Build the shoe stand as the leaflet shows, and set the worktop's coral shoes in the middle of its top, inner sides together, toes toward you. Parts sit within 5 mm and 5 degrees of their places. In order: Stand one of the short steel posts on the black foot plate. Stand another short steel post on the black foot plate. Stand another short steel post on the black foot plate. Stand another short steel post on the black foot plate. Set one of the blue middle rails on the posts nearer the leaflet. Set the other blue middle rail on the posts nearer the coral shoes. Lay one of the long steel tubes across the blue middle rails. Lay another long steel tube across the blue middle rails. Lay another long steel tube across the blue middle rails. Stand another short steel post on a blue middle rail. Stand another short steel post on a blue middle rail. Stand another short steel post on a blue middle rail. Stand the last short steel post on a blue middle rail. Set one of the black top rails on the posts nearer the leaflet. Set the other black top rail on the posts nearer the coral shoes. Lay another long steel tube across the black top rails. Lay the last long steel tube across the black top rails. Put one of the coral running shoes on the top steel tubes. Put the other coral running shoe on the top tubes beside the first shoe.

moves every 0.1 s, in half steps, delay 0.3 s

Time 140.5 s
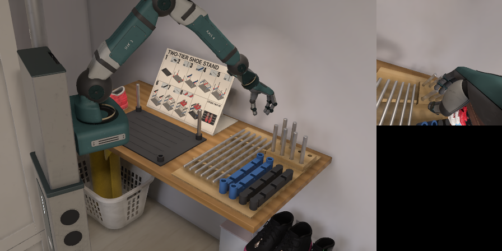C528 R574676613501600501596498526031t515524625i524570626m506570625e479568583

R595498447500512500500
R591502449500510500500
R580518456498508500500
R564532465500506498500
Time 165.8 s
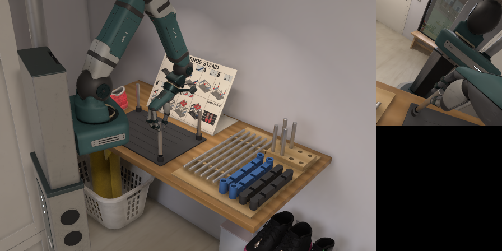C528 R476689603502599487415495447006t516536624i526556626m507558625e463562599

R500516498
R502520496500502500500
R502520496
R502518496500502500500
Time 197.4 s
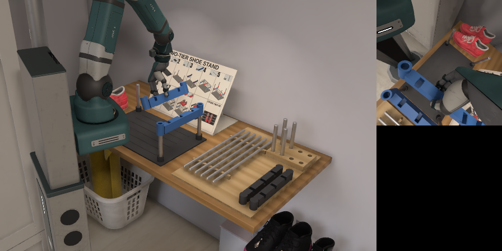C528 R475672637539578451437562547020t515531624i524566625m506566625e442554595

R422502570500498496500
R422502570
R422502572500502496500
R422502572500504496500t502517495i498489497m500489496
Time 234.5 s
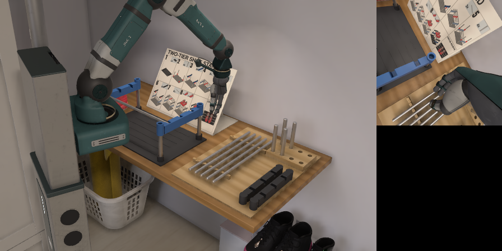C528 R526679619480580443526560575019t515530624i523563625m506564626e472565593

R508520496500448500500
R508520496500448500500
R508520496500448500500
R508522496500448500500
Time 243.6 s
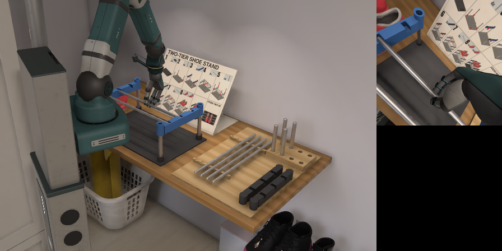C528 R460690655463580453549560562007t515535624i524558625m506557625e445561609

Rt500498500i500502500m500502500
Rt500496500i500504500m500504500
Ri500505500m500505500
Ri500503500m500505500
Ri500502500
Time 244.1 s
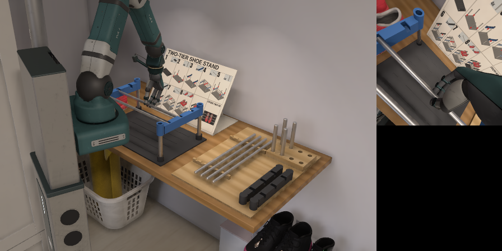C528 R460690655463580453550560563011t515533624i524559625m506558625e445561609

hold
R504492504
R507478510
R509458511
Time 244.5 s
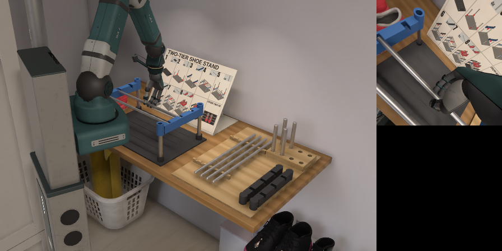C528 R460690655463580453549560563018t515530624i524563625m506564625e445561609

R508440504
R525440489
R554456469
R578476456
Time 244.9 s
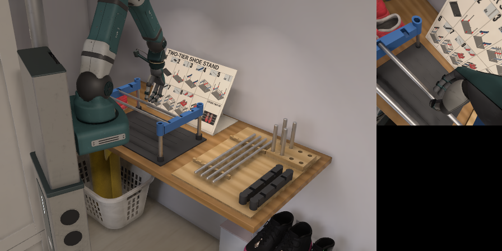C528 R462683657463580453550560563018t515530624i524563625m506564625e445560607

R589492450
R591500447
R591502447
R593500447
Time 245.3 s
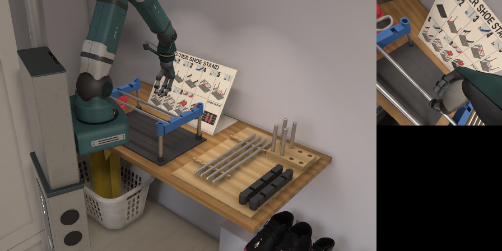C528 R474675650463580453550560563018t515530624i524563625m506564625e446556599

R593500447
R593500447
R591502447
R591504449500498500500
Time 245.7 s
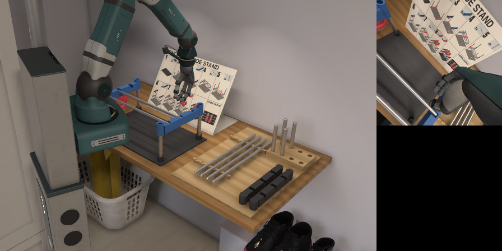C528 R494675638462580453550560562018t515530624i524563625m506564625e454557596

R593504449500494500500
R583508452500482498500
R568514461500466498500
R547518474500456500500
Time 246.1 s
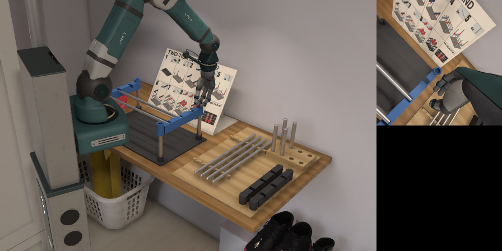C528 R514675626462579452549561563018t515530624i524563625m506564625e463560593

R527520487500452500500
R514520493500450498500
R510520493500448498500
R510522493500448500500
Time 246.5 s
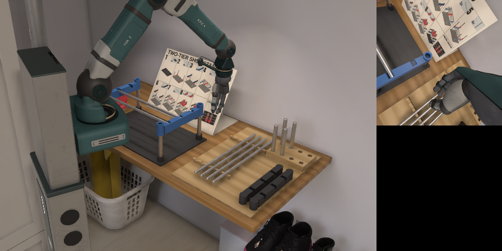C528 R528678619476580444531561573018t515530624i524563625m506564625e472565592

R512522493500450500500
R512520493500450500500
R510520493500450500500
R511520491500448500500
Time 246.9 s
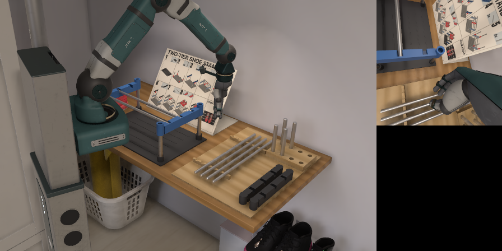C528 R532683617499580440501560580018t515530624i524563625m506564625e475567593

R512520491500448500500
R512522491500450500500
R511522489500450500500
R511532489500454500500
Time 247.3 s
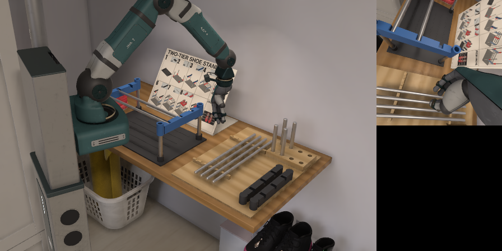C528 R535687615522580444470560574018t515530624i524563625m506564625e477569594

R511552491500460500500
R506566494500470500500
R504568498500484498500
R500560498
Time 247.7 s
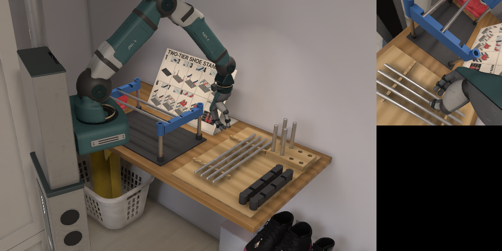C528 R538694613540580456446560559018t515530624i524563625m506564625e479571594

R500546500500500500500
R500530500
hold
hold
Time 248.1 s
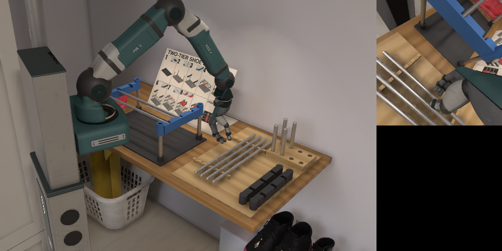C528 R539708613545580460440560553018t515530624i524563625m506564625e485579596

hold
R500500500
hold
hold
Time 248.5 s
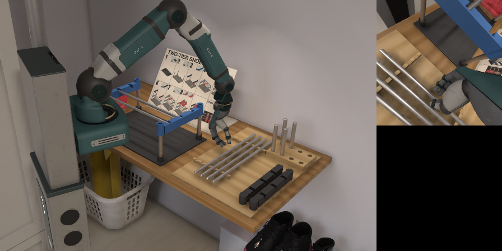C528 R539710613545580460440560553018t515530624i524563625m506564625e487581597

R500516500
R502530500
R504534498
R506534494
R508528492
R510522493
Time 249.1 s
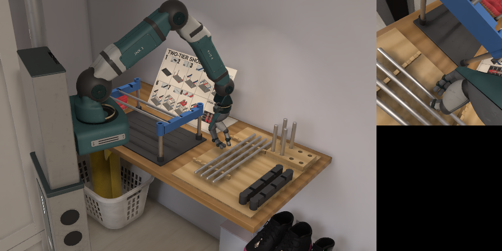C528 R540714613545580460440560553018t515530624i524563625m506564625e489583598

R506512494
hold
hold
Rt500505500i500496500m500497501
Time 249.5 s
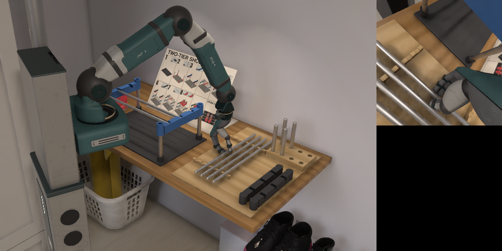C528 R541720612545580460440560553018t515530624i524563625m506564625e492588598

hold
Ri500496500m500496500
Rt500504500i500496500m500495500
Rt500499500i500496500m500499500
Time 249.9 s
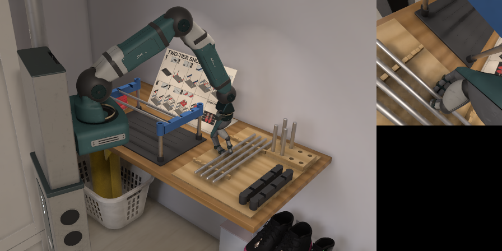C528 R542720611545580460440560553014t515532624i524562625m506561625e492588598

R500500500t500502499i500500499m500499499
Rt500507498i499498499m500497498
Rt501512496i499497498m500495497
R500498500i499495499
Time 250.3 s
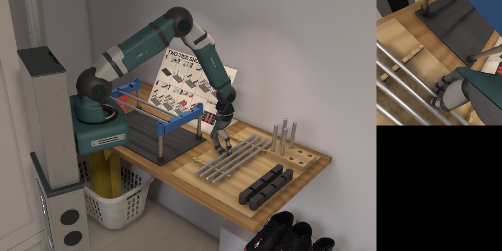C528 R541720611545580460440560553010t515534625i524558626m506559626e492588598

R500484500m499494498
R500466500
R498446500
R500430500i499494498
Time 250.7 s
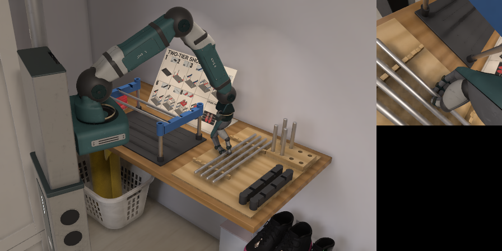C528 R542720611545580460440560553007t515537624i524559625m507559625e492588598

R500416500
R500406500
R498400502
R496402504500504500500
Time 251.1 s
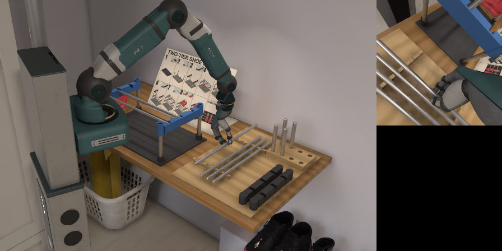C528 R542707611545580460440560553007t515536624i524559625m506558625e488581596

R487408513500514500500
R477420523500524502500
R468446528500530502500
R464474532500534500500
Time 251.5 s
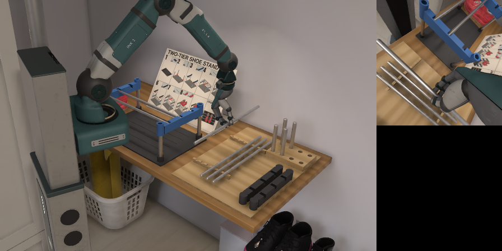C528 R541686612545580459442560554007t515536624i524559625m506558625e478569592

R464490532500536500500
R462496534500536500500
R462498532500536500500
R464498532500536500500
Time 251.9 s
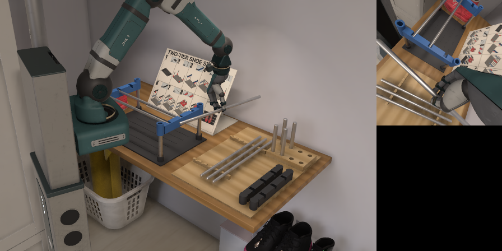C528 R533676618534580450456560567007t515536624i524559625m506558625e470564592

R464498532500534500500
R462498532500534500500
R462498532500536500500
R462498532500536500500
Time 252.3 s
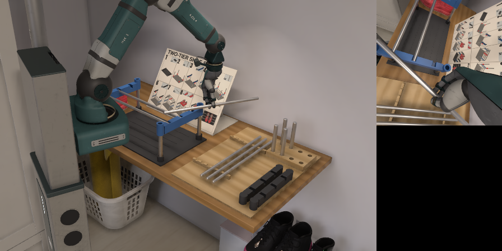C528 R524675625519580443476560576007t515536624i524559625m506558625e467563594

R460498534500534500500
R456498538500534500500
R450500541500536500500
R444500547500536500500
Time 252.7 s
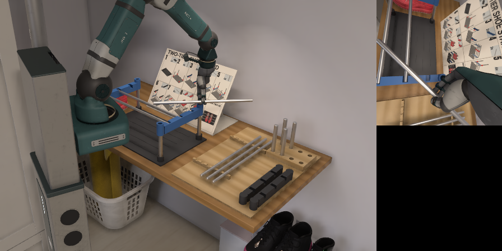C528 R515675632503580440497560580007t515536624i524559625m506558625e464562596

R437502553500536500500t500509498
R431502557500534500500
R425502560500534500500
R423502560500536500500
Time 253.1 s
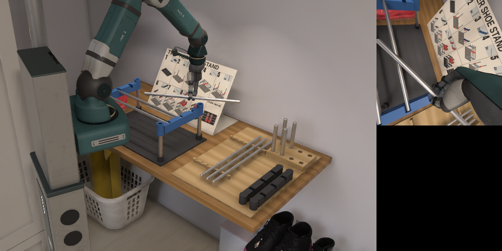C528 R503675642487580441518560578007t515536624i524559625m506558625e460561599

R423504560500536500500
R425506558500536500500
R433512555500532500500
R446522543500526500500
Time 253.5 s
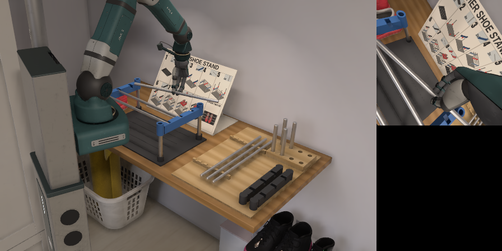C528 R486675656472580447538560570007t515536624i524558625m506558625e454561604

R467530526500516500500
R487532511
R498518502
hold
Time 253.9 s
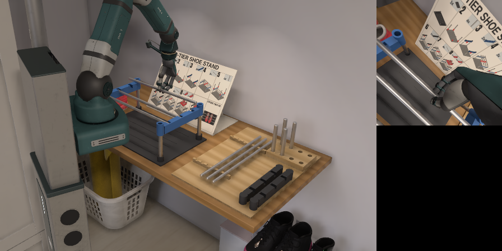C528 R472679667461580454552561561007t515536624i524558625m506558625e449562610

hold
R500500500
R502500500500502500500
hold
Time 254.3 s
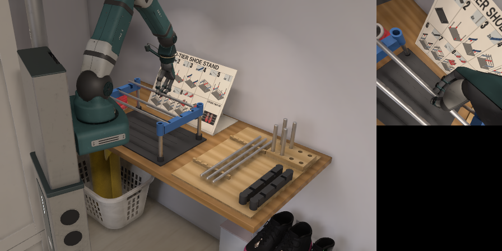C528 R471682667460580454552560560007t515536624i524558625m506558625e449564613

hold
hold
R500504502
R500506504500498500500
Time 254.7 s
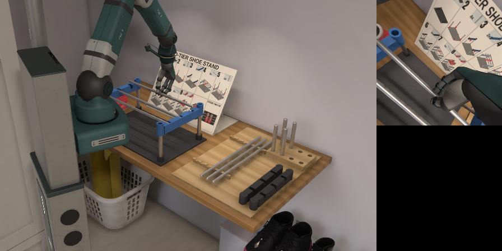C528 R471682667460580455553560560007t515536624i524558625m506558625e450564613

R500510502
R500512500
R500514500
R500516500
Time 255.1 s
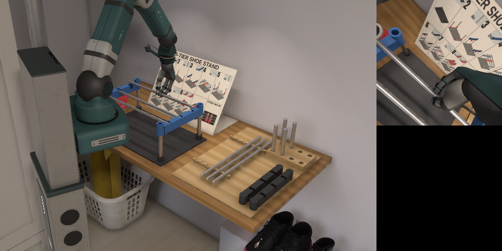C528 R471683668460580454552560560007t515536624i524558625m506558625e450565613

R500516500
R500514500
R500512500
R500510500
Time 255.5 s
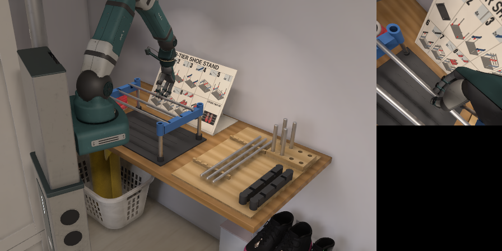C528 R471687668460580454552561560007t515536624i524558625m506558625e451566615

hold
hold
hold
Rt500505499i500497499m500497499
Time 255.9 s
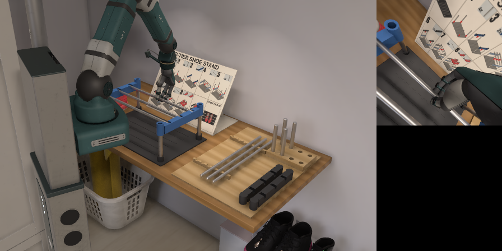C528 R471689668460580454552561560007t515536624i524558625m506558625e451567616

Rt500499500i500499500m500499500
Rt500498500i500502500m500502500
Rt500496500i500505500m500504500
Rt500490500i500511500m500511500
Rm500510500
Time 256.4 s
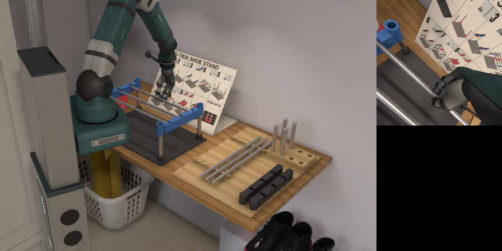C528 R471689668460580454552560560009t515534625i524558625m506558626e451567616

Rt500494500i500506500
Rm500502500
hold
hold
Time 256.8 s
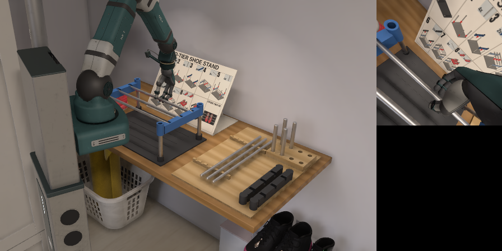C528 R471689668460580454552560560028t515525625i524569625m506569626e451567616

R504492502
R510478509
R509458511500502500500
R506440504
R520438493502504498500
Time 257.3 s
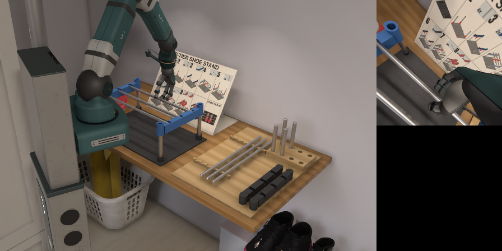C528 R472688668460580454552560560030t515524625i524569625m506570626e451567616

R549450480506510496500
R576470472508516494500
R590488465508518494500
R596498461510518493500
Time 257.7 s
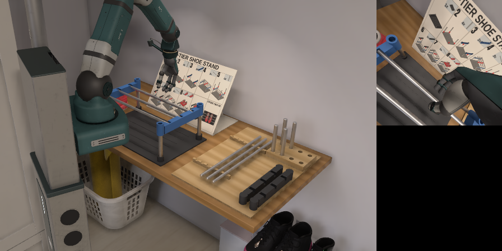C528 R476676668460581457555559560030t515524625i524570625m506570626e450563611

R598500461511518491500
R600500459511518491500
R600500459511518491500
R600500459509516488500
